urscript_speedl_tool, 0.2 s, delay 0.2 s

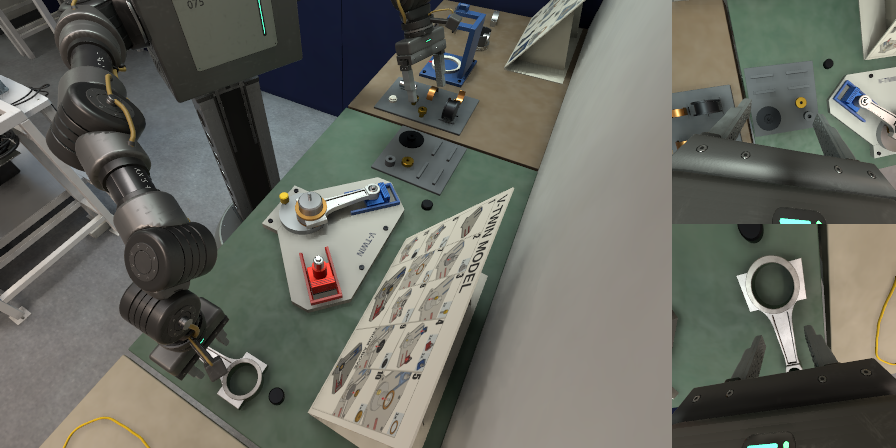R -240 644 187, 0 100 -1, -50 -1 -86, 55. L 204 506 767, 25 91 -32, -79 0 -62, 87. Base. Camera 705, -2 81 59, 100 3 0

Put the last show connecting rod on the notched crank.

speedl(in_tool([0.000, 0.000, 0.079, 0.00, 0.00, 0.00]), a=5) # right
rq_move(127) # right
speedl(in_tool([0.000, 0.000, 0.000, 0.00, 0.00, 0.00]), a=5) # left
rq_move(53) # left
set_base([0.000, 0.000, 0.00])
